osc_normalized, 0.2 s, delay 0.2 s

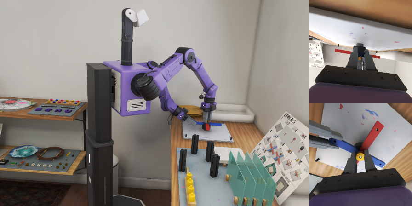R 566 -115 82, 0 1 -100, 99 15 0, 25. L 496 -72 57, 73 -44 -53, 52 86 0, 19. Base. Camera -494 -1383 666, 45 85 -29, 89 -45 5

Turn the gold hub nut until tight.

[0.003, 0.004, -0.001, -0.002, 0.000, -0.462, 1.00, 0.000, 0.000, 0.000, 0.000, 0.000, 0.000, 1.00, 0.000, 0.000, 0.000]
